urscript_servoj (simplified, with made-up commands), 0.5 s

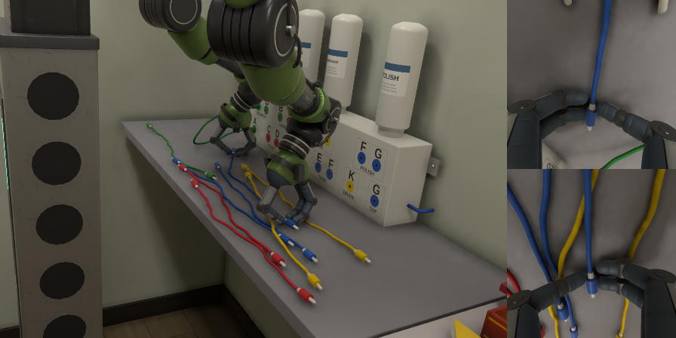R joints -35 4 63 14 -103 31, 319 -45 1, 4 -12 -99, 100 9 3, 12, tips 0 -15 128, 12 14 131, -12 14 131. L joints 16 6 60 -30 -92 -35, 399 381 1, 8 9 -99, -89 46 -3, 11, tips 0 15 129, 12 -13 131, -12 -14 131. Torso joints 821. Base. Camera -191 -803 436, 46 82 -34, 89 -46 9
right: servoj([-0.6051, 0.0690, 1.1033, 0.2359, -1.8060, 0.5447])
right: rq_move(231)
right: set_thumb([0.000, -0.015, 0.128])
right: set_index([0.012, 0.014, 0.131])
right: set_middle([-0.012, 0.014, 0.131])
left: servoj([0.2849, 0.1099, 1.0538, -0.5174, -1.6141, -0.6161])
left: rq_move(233)
left: set_thumb([0.000, 0.015, 0.129])
left: set_index([0.012, -0.013, 0.131])
left: set_middle([-0.012, -0.014, 0.131])
set_torso([0.821])
set_base([0.000, 0.000, 0.0000])

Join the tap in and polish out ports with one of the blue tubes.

right: servoj([-0.6054, 0.0715, 1.0958, 0.2337, -1.7994, 0.5456])
right: rq_move(240)
right: set_thumb([0.000, -0.016, 0.130])
right: set_index([0.012, 0.005, 0.131])
right: set_middle([-0.012, 0.012, 0.130])
left: servoj([0.2848, 0.1136, 1.0437, -0.5156, -1.6070, -0.6130])
left: rq_move(242)
left: set_thumb([0.000, 0.015, 0.130])
left: set_index([0.012, -0.004, 0.131])
left: set_middle([-0.012, -0.012, 0.130])
set_base([0.000, 0.000, -0.0003])
